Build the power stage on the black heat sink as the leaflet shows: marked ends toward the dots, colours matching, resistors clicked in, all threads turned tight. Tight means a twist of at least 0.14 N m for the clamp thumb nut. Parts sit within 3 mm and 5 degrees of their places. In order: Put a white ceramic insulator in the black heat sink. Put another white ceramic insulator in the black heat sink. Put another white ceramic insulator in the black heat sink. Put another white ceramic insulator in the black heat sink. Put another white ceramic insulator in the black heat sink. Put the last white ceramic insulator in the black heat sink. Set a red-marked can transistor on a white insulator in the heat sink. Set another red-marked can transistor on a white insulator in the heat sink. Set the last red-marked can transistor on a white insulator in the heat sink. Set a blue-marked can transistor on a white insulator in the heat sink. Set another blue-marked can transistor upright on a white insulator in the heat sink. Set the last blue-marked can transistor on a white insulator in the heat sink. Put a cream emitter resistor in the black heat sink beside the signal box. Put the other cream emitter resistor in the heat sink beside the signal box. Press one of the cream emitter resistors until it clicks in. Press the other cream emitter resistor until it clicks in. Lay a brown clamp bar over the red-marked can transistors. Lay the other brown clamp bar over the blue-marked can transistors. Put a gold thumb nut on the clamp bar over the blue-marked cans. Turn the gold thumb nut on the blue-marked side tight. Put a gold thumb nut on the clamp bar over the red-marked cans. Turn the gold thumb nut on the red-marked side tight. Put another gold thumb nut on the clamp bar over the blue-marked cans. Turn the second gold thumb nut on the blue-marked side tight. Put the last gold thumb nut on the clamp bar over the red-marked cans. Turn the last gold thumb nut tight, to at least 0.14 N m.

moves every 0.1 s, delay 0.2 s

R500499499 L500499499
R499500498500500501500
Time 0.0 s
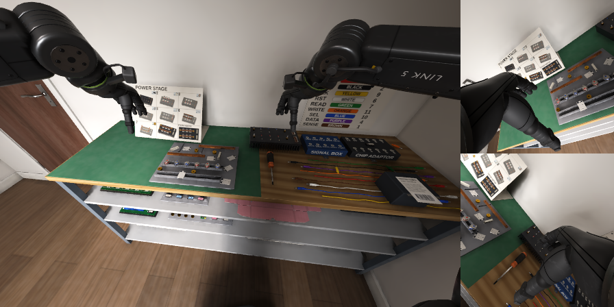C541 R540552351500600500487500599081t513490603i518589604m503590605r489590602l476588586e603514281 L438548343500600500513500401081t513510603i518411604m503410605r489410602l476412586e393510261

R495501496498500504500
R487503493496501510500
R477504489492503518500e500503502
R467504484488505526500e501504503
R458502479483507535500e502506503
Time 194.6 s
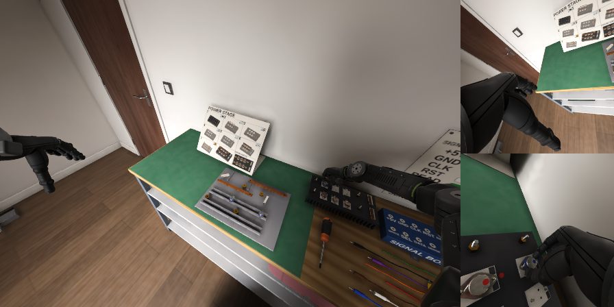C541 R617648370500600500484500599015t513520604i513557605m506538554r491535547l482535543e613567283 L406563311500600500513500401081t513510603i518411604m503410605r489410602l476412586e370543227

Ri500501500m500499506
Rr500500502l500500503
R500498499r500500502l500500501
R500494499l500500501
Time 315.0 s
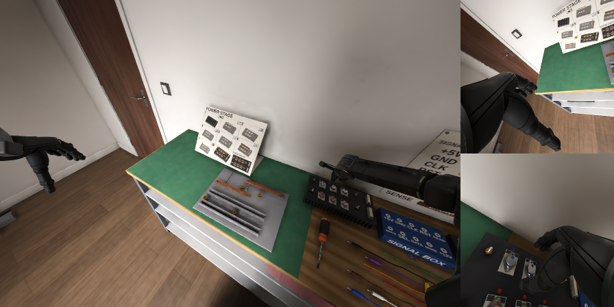C541 R615639366500600501568499574053t512509604i520575606m505574605r491533556l482533550e615560283 L406563311500600500513500401081t513510603i518411604m503410605r489410602l476412586e370543227

R435499502501493500500t500505500i500488500m500488500
R435499502501493501500t500503500i500488500m500495500
R435500502501493501500i500495500m500495500
R436500502501493501500t500499500i500499500m500499500
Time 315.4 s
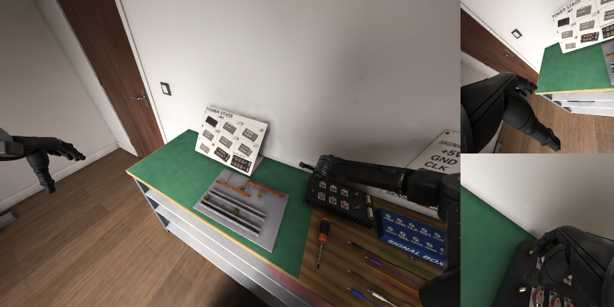C541 R593639367500600502562498579031t513518604i520563606m505561605r491533556l482533550e611560288 L406564311500600500513500401081t513510603i518411604m503410605r489410602l476412586e370543227

R436499502502493500500t501507499i500496499m500494499r500500499l501500499e476501525
R435499502502493500500t500501500i500498500m500499500r501500500l501500500
R435499503502493500500t501507499i500495499m500496499r500500499l500500499
R436502502501493501500t500498500i500500501m500502500r500501500l500499500
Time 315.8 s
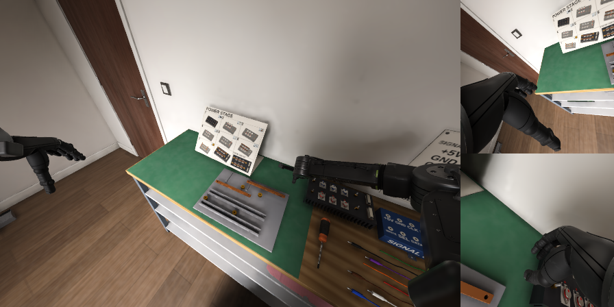C541 R571639369500600504555497583023t513522604i520558605m505557605r491533555l482533550e604561296 L406563311500600500513500401081t513510603i518411604m503410605r489410602l476412586e371543227

R438506502501493501500
R448517501501494501500r500500501e466513521
R461529501e469517516
R477531500501497500500i500500499l500501500e475518511
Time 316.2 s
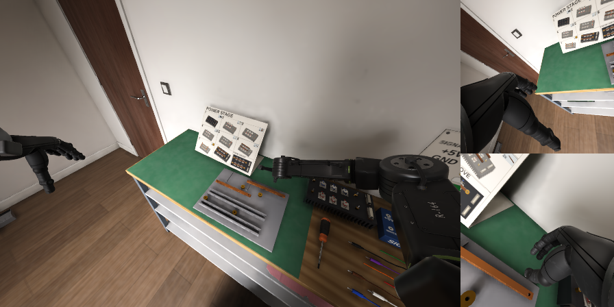C541 R550641370499600505548496588025t513521604i520558606m505559605r492534555l482532550e593564304 L406563311500600500513500401081t513510603i518411604m503410605r489410602l476412586e371543227

R489527499
R497518499
R500512499500500501500
R501506499
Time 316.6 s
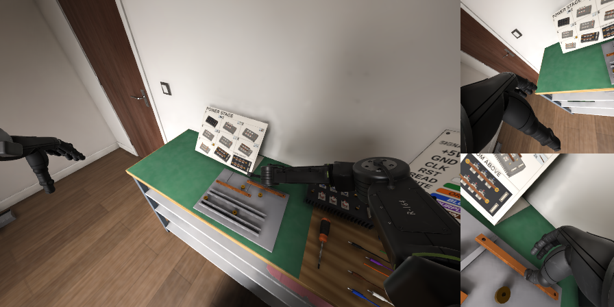C541 R544651370499600506546495589026t513520604i520558605m505559605r492534556l482533550e587569307 L406564311500600500513500401081t513510603i518411604m503410605r489410602l476412586e371543226

hold
hold
hold
hold
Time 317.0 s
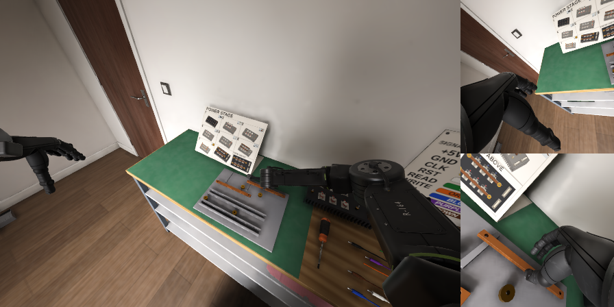C541 R544652370498600506546496589026t513520604i520558605m505559605r492534556l482533550e586570307 L406564311500600500513500401081t513510603i518411604m503410605r489410602l476412586e371543226

hold
hold
R502499499
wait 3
R501505499
R502510499499500500500
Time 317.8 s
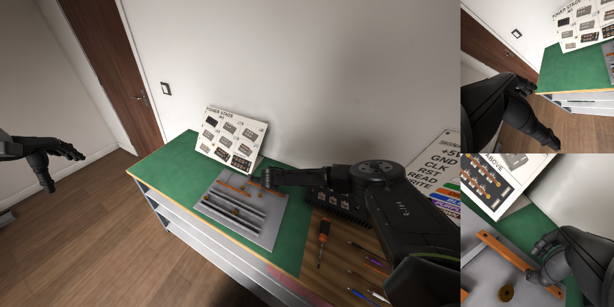C541 R544652370498600506546496589026t513520604i520558605m505559605r492534556l482533550e586570306 L406564311500600500513500401081t513510603i518411604m503410605r489410602l476412586e371543226

R502514499
R502515499
R501513499
R500509500
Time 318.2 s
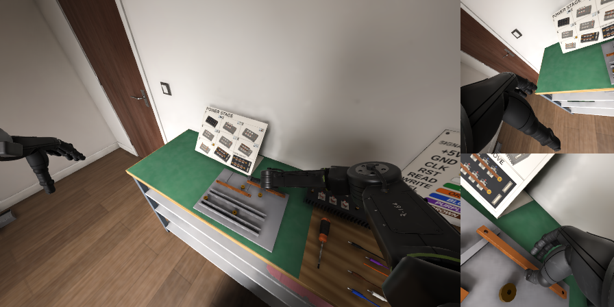C541 R545656370498600505546497589026t513520604i520558605m505559605r492534556l482533550e585573306 L406564311500600500513500401081t513510603i518411604m503410605r489410602l476412586e371543226

R500505499
hold
hold
hold
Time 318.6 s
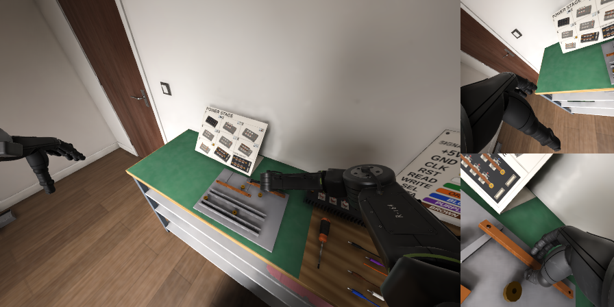C541 R545659370498600505546497589026t513520604i520558605m505559605r492534556l482533550e584574306 L406564311500600500513500401081t513510603i518411604m503410605r489410602l476412586e371543226

Rt500501500i500498500m500498500
Rt500504500i500496500m500496500
hold
Ri500496500m500496500
Rt500503500i500496500m500496500
Ri500496500m500496500
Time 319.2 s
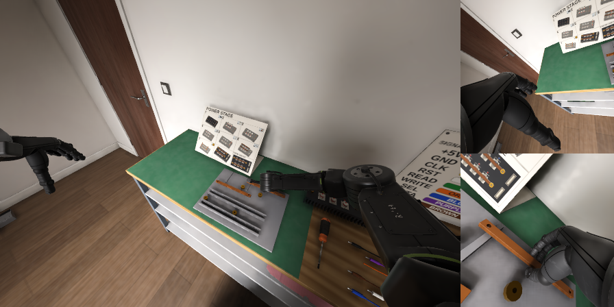C541 R545659370498600505546497589018t513524604i520554605m505555605r492534556l482533550e584574306 L406564311500600500513500401081t513510603i518411604m503410605r489410602l476412586e371543226

Rt500503500i500496500m500496500
Rt500503500i500496500m500496500
Ri500496500m500496500
Rt500499500i500499500m500499500
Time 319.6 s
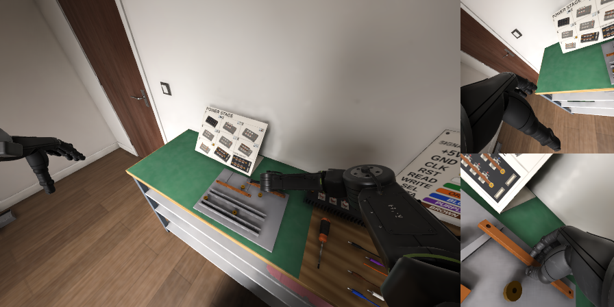C541 R545659370498600505546497589012t513526604i520550605m505550605r492534556l482533550e584574306 L406564311500600500513500401081t513510603i518411604m503410605r489410602l476412586e371543226

Rt500505499i499498499m500498499r500500499
Rt501511497i499496498m500496498r500500497l501500498
Rt501516495i499494498m500494497
Rt501514495i499494498
Rt501514496i499493498m499493497r500500498l500500498
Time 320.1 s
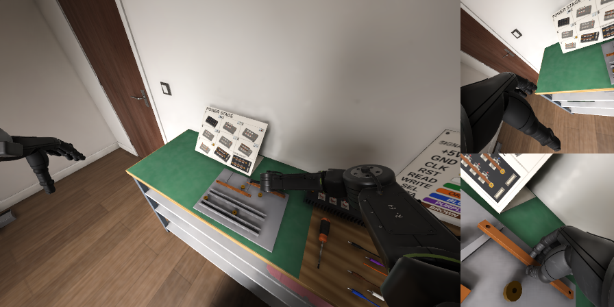C541 R545659370498600505546497589009t513528604i520549605m505549605r492534554l482533548e584574306 L406564311500600500513500401081t513510603i518411604m503410605r489410602l476412586e371543226

Rr500500498
Rr500500498l500500498
Rt501514495i498492497m500493497r500500498l501501498
hold
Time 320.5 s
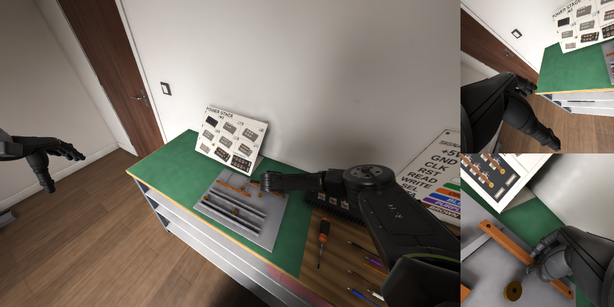C541 R545659370498600505546497589009t513528604i520549605m505549605r492533551l482533546e584574306 L406564311500600500513500401081t513510603i518411604m503410605r489410602l476412586e371543226

R501497499r500500498l500500498
R501493499
R501485499
R500478499r500501498l500501499e507486500
R500468499e508481501
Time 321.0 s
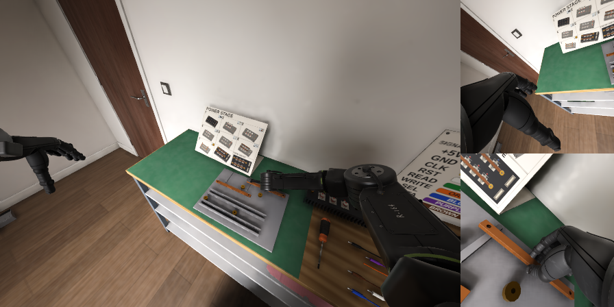C541 R545657370498600505546497589008t513528604i519549605m505549605r492533549l482533544e585573306 L406564311500600500513500401081t513510603i518411604m503410605r489410602l476412586e371543226

R502457499e511476500
R509451497e519472495
R521450493499500500500
R536459488r500501499l500501499
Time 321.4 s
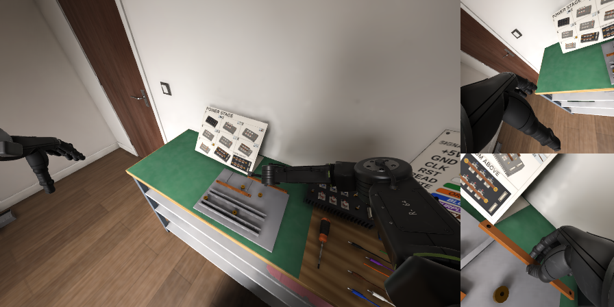C541 R546644370498600505546496589008t513528604i519549605m505549605r492534548l482535543e590566306 L406564311500600500513500401081t513510603i518411604m503410605r489410602l476412586e371543226

R549473484
R558486482499500500500
R562494481498500500500e539492464
R563498481e535491464
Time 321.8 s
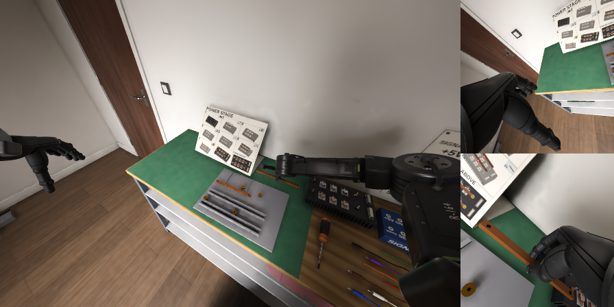C541 R560633365498600504546497589008t513528604i519549605m505549605r492535547l482535542e603559297 L406563311500600500513500401081t513510603i518411604m503410605r489410602l476412586e371543226

R562500480498500499500
R561500480
R561500480
R562499480499501499500
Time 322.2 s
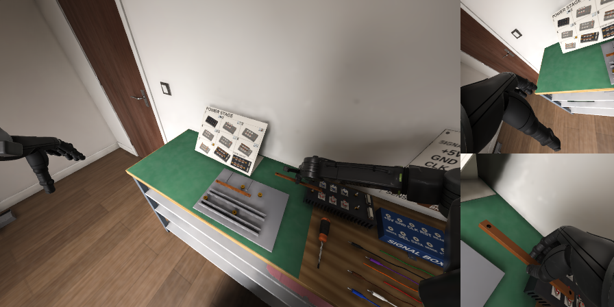C541 R580633359499600502546499589008t513528604i519549605m505549605r492535547l482536542e614557284 L406563311500600500513499401081t513510603i518411604m503410605r489410602l476412586e371543227

R562499480
R561500480499501499500
R558501482
R548503484499500499500
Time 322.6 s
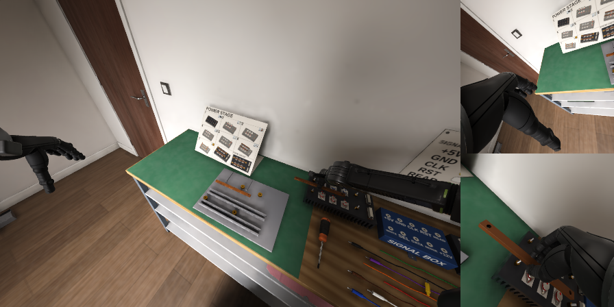C541 R601633353499600501547499588008t513528604i519549605m505549605r492535547l482536542e622557270 L406563311500600500513500401081t513510603i518411604m503410605r489410602l476412586e370543227

R534505488
R520507492
R512506496
R506504498
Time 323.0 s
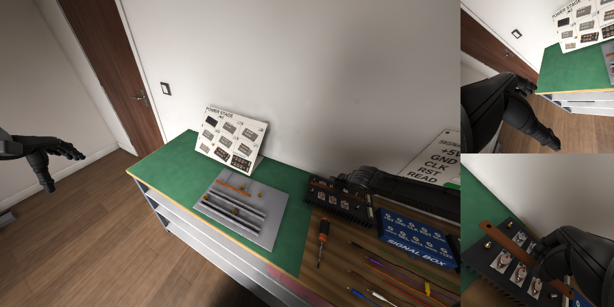C540 R615635349500600500547500588008t513528604i519549605m505549605r492535547l482536542e624557263 L406563311500600500513500401081t513510603i518411604m503410605r489410602l476412586e370543227

hold
R501500498
hold
hold
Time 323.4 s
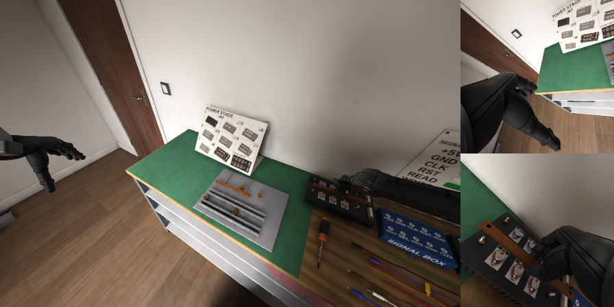C541 R616636348500600500547500588008t513528604i519549605m505549605r492535547l482536542e625557263 L406563311500600500513500401081t513510603i518411604m503410605r489410602l476412586e370543227

hold
Rt500514495i499493497r499501500
hold
R499499499
hold
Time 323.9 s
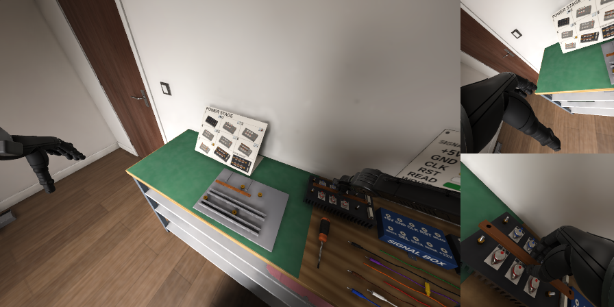C541 R616636348500600500547500588008t512528604i519549605m505549605r491536547l482536542e625557263 L406563311500600500513500401081t513510603i518411604m503410605r489410602l476412586e370543227

hold
R499506499500501500500
R499512499
R499515499500502501500
R499513500
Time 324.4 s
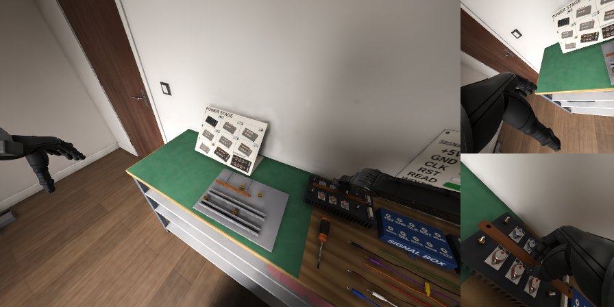C540 R616637348500600500547500588008t512528604i519549605m505549605r491536547l482536542e624557264 L406563311500600500513500401081t513510603i518411604m503410605r489410602l476412586e370543227

R500510499
R500507499500501500500
hold
hold
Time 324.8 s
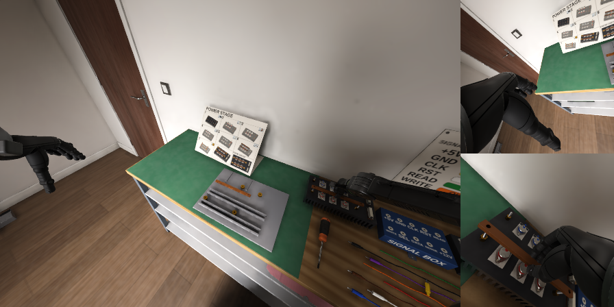C541 R616642348499600500548500587008t512528604i519549605m505549605r491536547l482536542e624558266 L406563311500600500513500401081t513510603i518411604m503410605r489410602l476412586e370543227

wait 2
R500500499
R501501499500500499500
R501504499t502514495i500494498
R500506499
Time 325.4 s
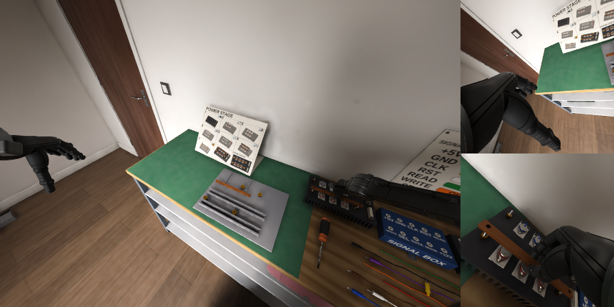C541 R616642348500600500549500587008t512528604i519549605m505549605r491536547l482536542e623558266 L406563311500600500513500401081t513510603i518411604m503410605r489410602l476412586e370543227

R500508499
R500508499
R500507499
R500505499e498499506
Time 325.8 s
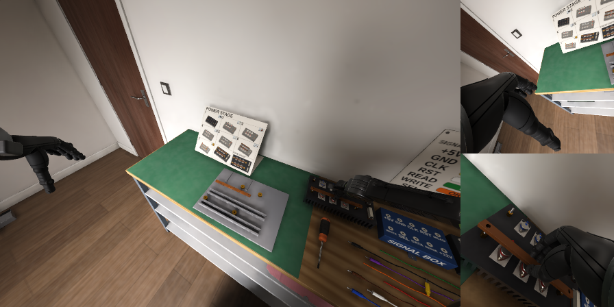C541 R616645348500600500549500587008t513528604i521549605m505549605r491536547l482536542e623559267 L406563311500600500513500401081t513510603i518411604m503410605r489410602l476412586e370543227

hold
R500501499
hold
hold
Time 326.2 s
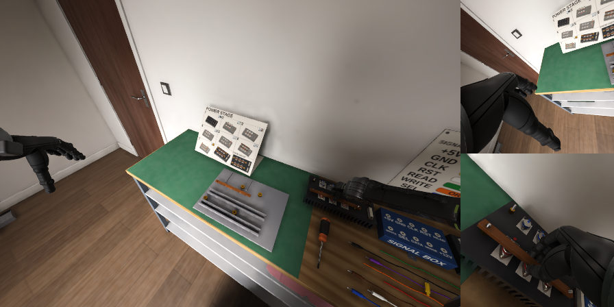C541 R616647348500600500549500587008t513528604i521549605m505549605r491536547l482536542e622559269 L406563311500600500513500401081t513510603i518411604m503410605r489410602l476412586e370543227

hold
Rt501507498i499497499m500496498
Rt499500500i500499500m500499500
Rt500499500i500501500m500501500
Rt500499500i500502500m500502500
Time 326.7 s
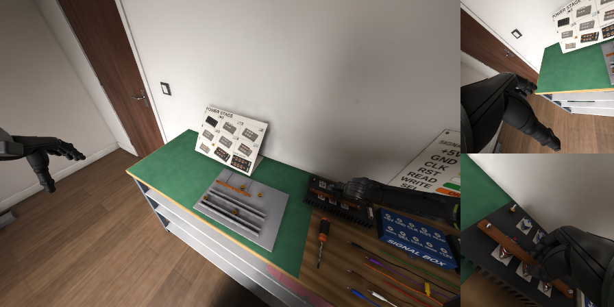C541 R616647348500600500549500587010t513527604i521549605m505549605r491536547l482536542e622559269 L406563311500600500513500401081t513510603i518411604m503410605r489410602l476412586e370543227

Rt500498500i500503500m500503500
Rt500498500i500503500m500503500
Rt500497500i500503500m500503500
hold
Rt500499500i500502500m500502500r500500501l500499501
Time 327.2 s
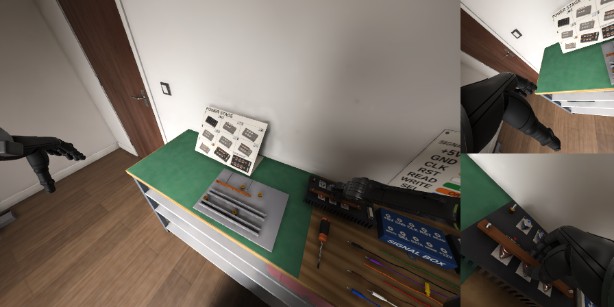C541 R616647348500600500549500587016t513524604i521552605m505553605r491536547l482536542e622559269 L406563311500600500513500401081t513510603i518411604m503410605r489410602l476412586e370543227

Rr501497503l500498504
Rr500498505l500499503
Ri499501500r500499503l501499505
R500497499r500500502
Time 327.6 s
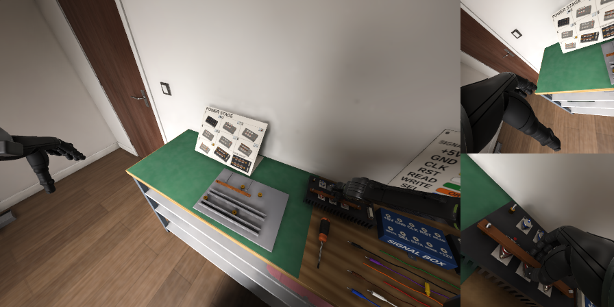C541 R616647348500600500549500587019t513523604i521555605m505555605r492534550l481534545e622559269 L406563311500600500513500401081t513510603i518411604m503410605r489410602l476412586e370543227

R500494499r500500502l500500502
R499490499l500500501
R499486498r500500502l500499502
R499483498r500500502
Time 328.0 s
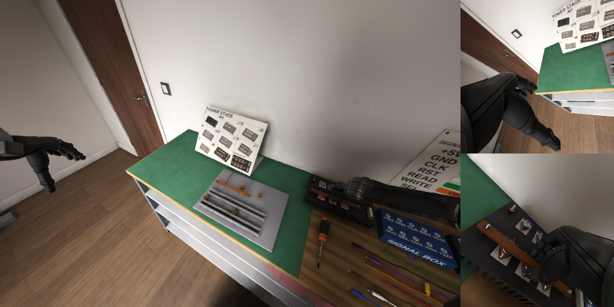C541 R616646348500600500549500587020t513523604i520555605m505555605r492534553l482534548e623559268 L406563311500600500513500401081t513510603i518411604m503410605r489410602l476412586e370543227

R500481499
R500484499r500500502
R500490499
R500495499
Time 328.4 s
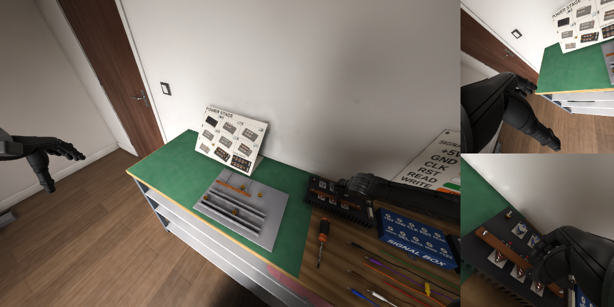C540 R616640348500600500549500587020t513523604i520555605m505555605r492534555l482533550e624557265 L406563311500600500513500401081t513510603i518411604m503410605r489410602l476412586e370543227

hold
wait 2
Rt500499500i500502500
Rt500492501i500510502m499494495
Rt499481502i497522502m499484481
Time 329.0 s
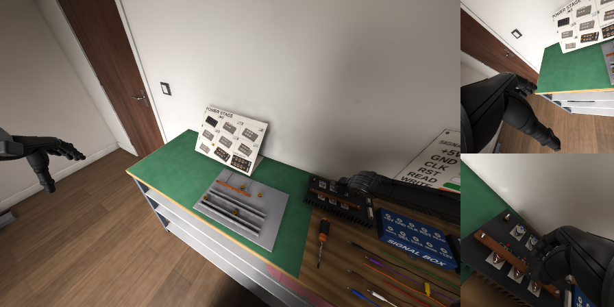C541 R616639348500600500549500587020t513523604i520556605m505555605r492534556l482533550e624557265 L406563311500600500513500401081t513510603i518411604m503410605r489410602l476412586e370543227

Rt500472500i496528500m499483468
Rt500474498i495523497m501488468
Ri495513497m501497477
hold
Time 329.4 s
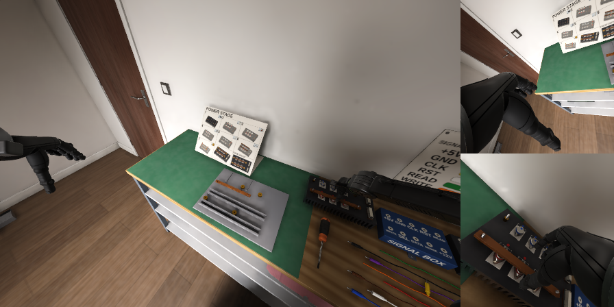C541 R616639348500600500549500587051t512497605i516584606m505537575r492534556l482533550e624557265 L406563311500600500513500401081t513510603i518411604m503410605r489410602l476412586e370543227

Rm500500494
Rm500500498
hold
hold
hold
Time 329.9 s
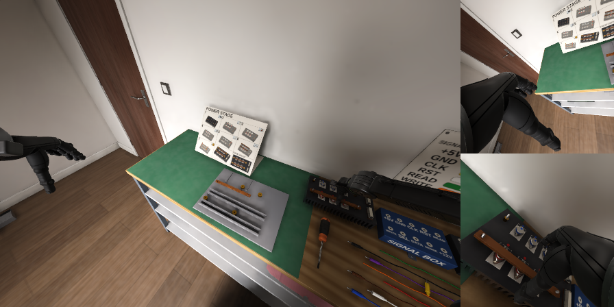C541 R616639348500600500549500587060t512490603i513587604m505536563r492534556l482533550e624557265 L406563311500600500513500401081t513510603i518411604m503410605r489410602l476412586e370543227

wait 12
R488499502t500508501i500496501
R475499504t500511498i500491497
R459499508t500514492i500488491
R447499510t500512487i500491489
R437500512t500510488i500491488e484501535
R433499513t501511493i501490493e480501539
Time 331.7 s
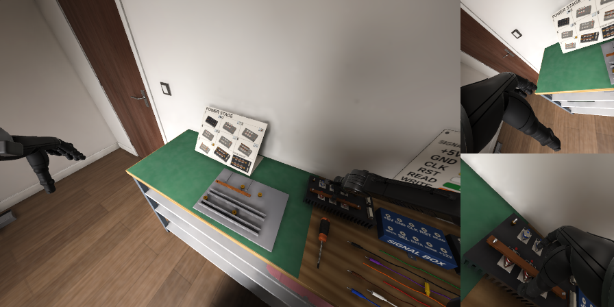C540 R607639350500600500549500587039t513503600i513574600m505536563r492534556l482533550e622558270 L406563311500600500513500401081t513510603i518411604m503410605r489410602l476412586e370543227

R431499513t501510498i501489497e475501543
R431499512t501510499i500495499e471502544
R431499512t500503500i500495500
R431499512i501495500
